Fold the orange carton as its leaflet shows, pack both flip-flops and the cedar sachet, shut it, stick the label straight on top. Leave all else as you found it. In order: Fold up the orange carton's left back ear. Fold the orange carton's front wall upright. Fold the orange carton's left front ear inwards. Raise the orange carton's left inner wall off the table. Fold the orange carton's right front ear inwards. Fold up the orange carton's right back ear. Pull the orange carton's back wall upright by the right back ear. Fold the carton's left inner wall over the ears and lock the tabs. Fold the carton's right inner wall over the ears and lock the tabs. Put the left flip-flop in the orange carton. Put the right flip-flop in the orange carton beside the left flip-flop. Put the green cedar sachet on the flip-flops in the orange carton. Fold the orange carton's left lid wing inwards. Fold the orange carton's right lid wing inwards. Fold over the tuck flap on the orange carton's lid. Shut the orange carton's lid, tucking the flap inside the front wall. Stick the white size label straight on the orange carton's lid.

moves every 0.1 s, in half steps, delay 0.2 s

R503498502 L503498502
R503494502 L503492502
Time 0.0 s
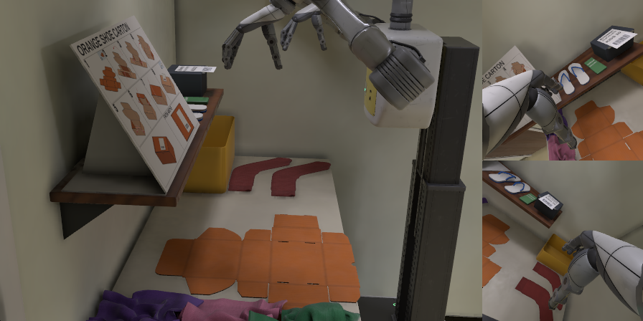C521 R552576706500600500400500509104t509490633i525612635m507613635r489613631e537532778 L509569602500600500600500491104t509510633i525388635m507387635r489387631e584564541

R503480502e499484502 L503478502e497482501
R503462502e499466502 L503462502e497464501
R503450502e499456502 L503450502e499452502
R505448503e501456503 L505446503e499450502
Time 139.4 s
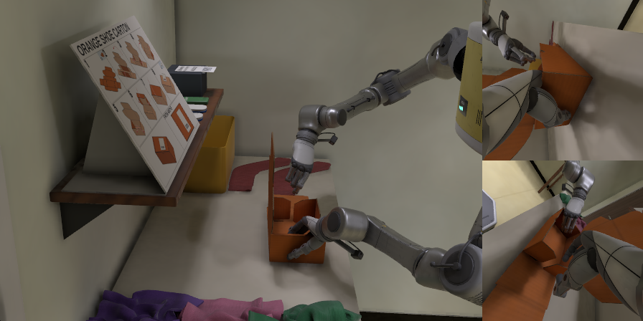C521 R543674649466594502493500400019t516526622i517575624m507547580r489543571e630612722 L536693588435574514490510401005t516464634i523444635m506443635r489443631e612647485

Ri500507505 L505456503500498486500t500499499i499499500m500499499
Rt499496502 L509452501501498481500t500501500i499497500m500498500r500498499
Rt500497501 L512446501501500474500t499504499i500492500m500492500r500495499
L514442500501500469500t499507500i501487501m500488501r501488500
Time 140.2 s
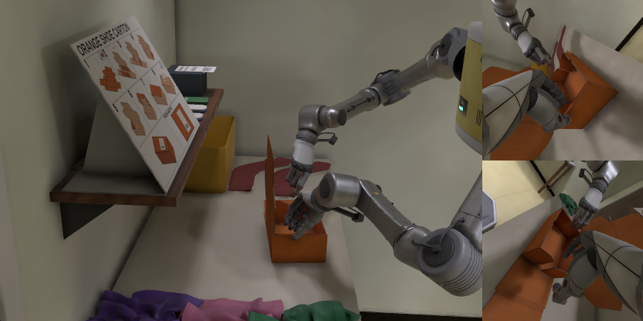C521 R543674649466594502493500400040t513512628i517588629m507547580r489543571e630612722 L539676590456589511497511401027t515473634i523430636m506430635r488430631e598637482

L505486549490502462500t500499500
R502498501 L502496557489502463500t500498500i500499500
R502496516502500489500 L502510554490502469500
R504494534503502478500 L503526546491502474500
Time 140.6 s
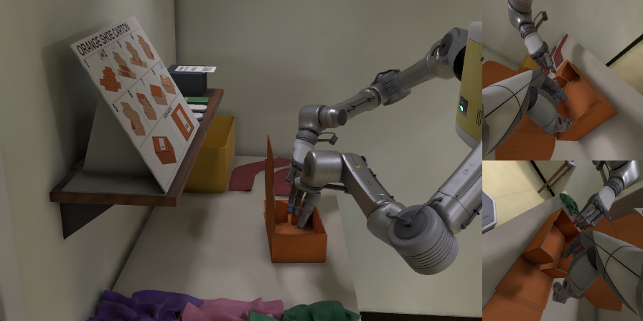C521 R543674649466594502493500400039t513513628i517588629m507547580r489543571e630612722 L542671596481598507498506400041t514478634i525422636m506422635r489421631e584627488

R502490547502504468500 L503556531494500484500
R502490554503504463500 L502586516
R501494559499502466500 L504594505
R499504562494500469500 L503584502
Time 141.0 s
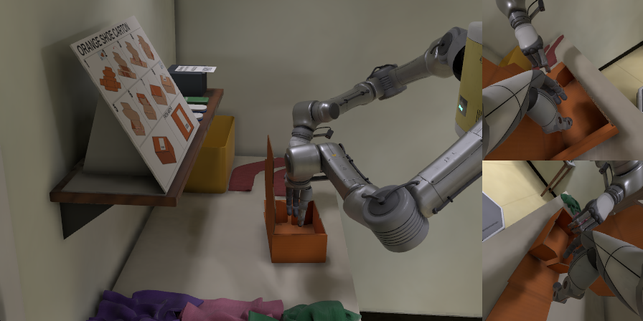C521 R543674657482598504491503400039t513513628i517588629m507547580r489543571e624604724 L543680606501600499498499400040t514477634i525421636m506422635r489421632e578627503

R497524568483496482500 L503564502
R494544573474492492500 L501544498
R495554576469492499500 L502534497
R493550568470492501500 L502528497
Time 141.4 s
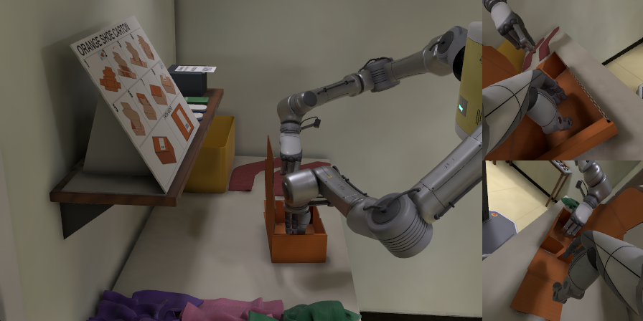C521 R544677670499600496493496400039t513513628i517588629m507547580r489543571e622604723 L543696607501600500498500400040t514477634i525421636m506422635r489421632e581632506

R495534543480494501500 L502532494
R496516517 Lt500498500i500499500
Lt500493499i500502500m500501500
R497500498 Lt501488499i500504500m500502500
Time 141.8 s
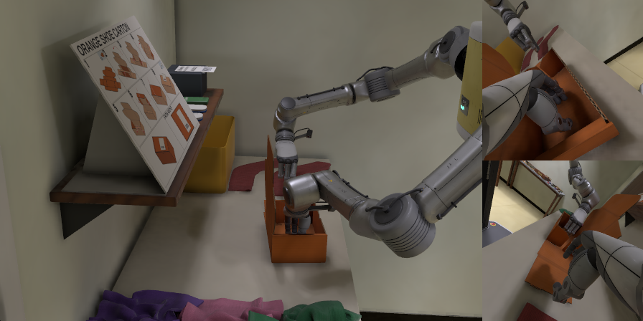C521 R543686681499597477498477403039t513513628i517588629m507547580r489543571e620610719 L543697607500600500498500400040t514479634i524424635m506422635r489421632e581632507

Lt501484498i500506500m500503500
R490512500500496500500 Lt501484498
R483528503500492500500 Lt501486498
R484544502 Lt501489499i499504500
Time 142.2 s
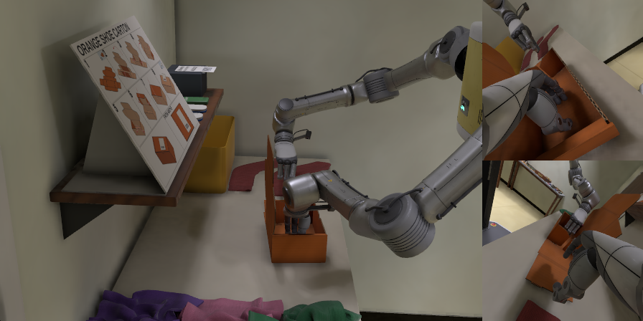C521 R543686681499598478498478402039t513513628i517588629m507547580r489543571e618611718 L543697607500600500498500400039t514478634i525423635m506424634r489421632e581632507

R493550500 Lt501492499i499503500m500499500
R498542499 Lt500494500i500502500m500498501
R499526497 Lt500495500i500501500
R500512493
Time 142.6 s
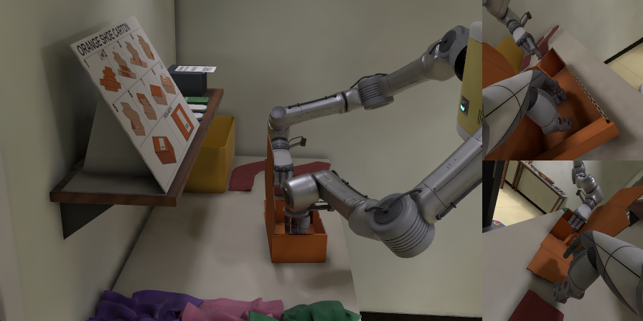C521 R540694682500597477501477403039t513513628i517588629m507547580r489543571e614615713 L543697607501600500498500400038t514478634i525423635m506425634r489421632e581632507

R500504490 Lt500496500
R500504486 Li500500501m501498500
R501504484
R501504484
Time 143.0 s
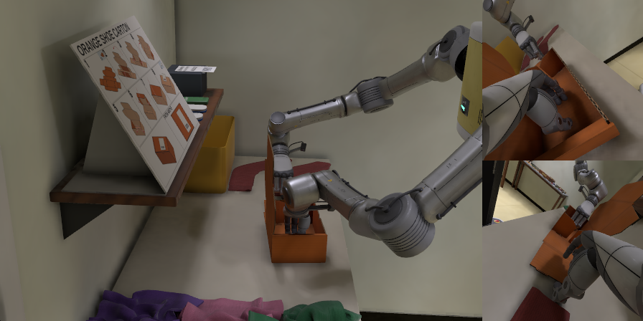C521 R540697681500598478501478402038t513513628i517588629m507547580r489543571e613617712 L543697607500600500498500400038t514478634i525423635m506424635r489421632e581632507

R501502484 Lt500494499i500501500
R501502484 Lt500493499
R502502487 Lm500501500
R501500488 Lt501491499i499502500
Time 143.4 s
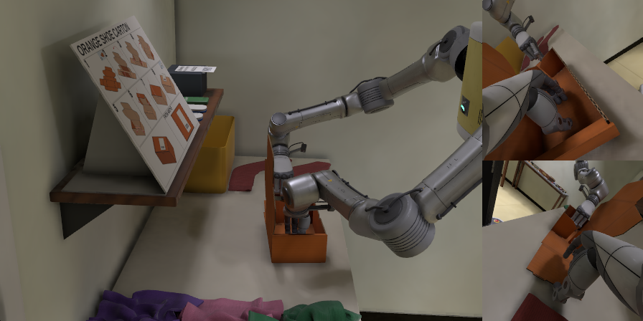C521 R540697678500598479501479402039t513513628i517588629m507547580r489543571e614617712 L543697607500600500498500400039t514478634i525424635m507423634r489421632e581632507

R500496490 Lt501489499i499504500
R501490491 Lt501488499m500502500
R501484491t501504499 Lt501488499
R500478490t501505499 Lt501488499
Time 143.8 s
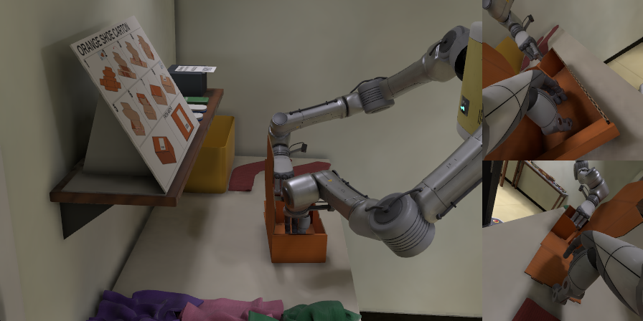C521 R540697677500598479501479402042t512510629i517588629m507547580r489543571e614617712 L543697607500600500498500400039t514479633i525424634m507423634r489421632e581632507

R501474488 Lt501490499i500503500m499500500
R501472484t501506498 Lt501491499i500502500
R501470481t502507498 Lt501492499m500499500
R501466474t502508497 Lt500493500
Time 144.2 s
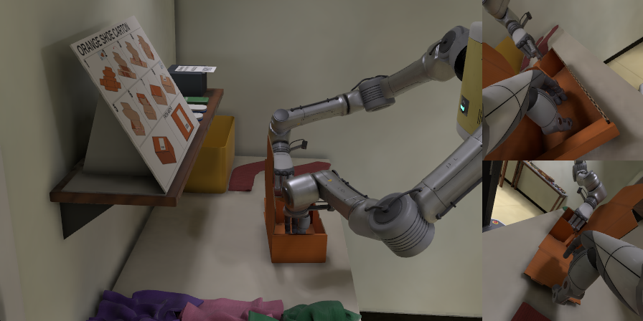C521 R540693677500598479501479402042t512509629i517588629m507547580r489543571e615616714 L543697607500600500498500400038t514478633i525424635m507425634r489421632e581632507

R501462467t502508497 Lt500492500
R500462457t502509497e499486509 Lt501491500
R501464445t502509497e497488505
R503472435e496498499
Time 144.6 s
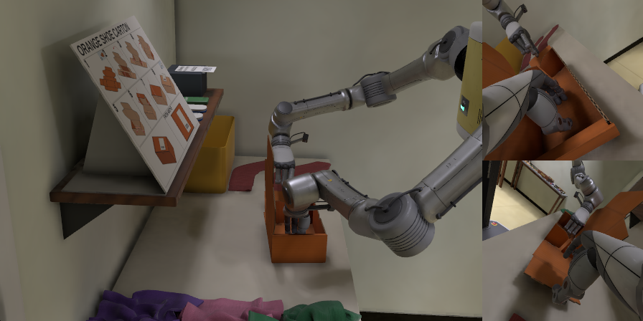C521 R540686674500598480501480402042t512510629i517588629m507547580r489543571e617613716 L543697607500600499498499400039t514479634i525424634m507424634r489421632e581632507

R504482430t502508498e494508494 Lt500493499
R504496430494498498500e492514490 Li500501501m500499501
R505504436t500501501 Lt500495500
R506496456t500498502 Lt500495500
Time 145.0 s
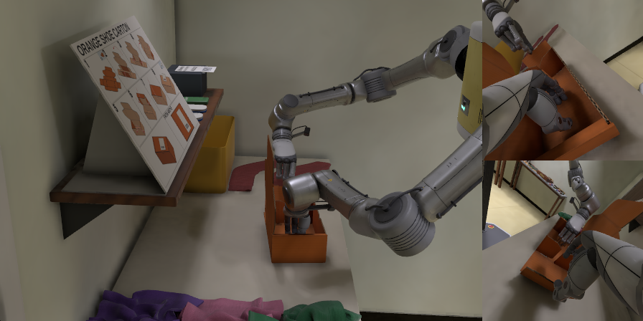C521 R540678662500598480501480402033t514519625i517588629m507547580r489543571e616610717 L543697607500600499498499400038t514477634i525423634m507424634r489421632e581632507

R503482481t499496502 Lt500496500
R501470506t499496501 Li500501500
R499466523t499495501 Lt500497500m500498500
R497482554 Li500499500
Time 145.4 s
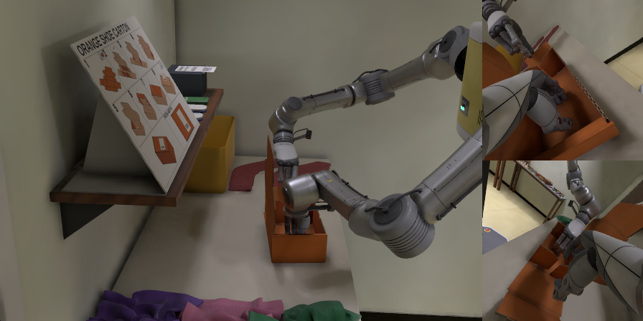C521 R541676654500598478502478402034t514517627i517589629m507547580r489543571e616610717 L543697607500600500498500400038t514478634i525423635m507424635r489421632e581632507

R496504584
R495532596 Lt500495500i500501501m500499501
R498558585 Lt500492499i499503500m500501500
R498574564 Lt501491499i499503500
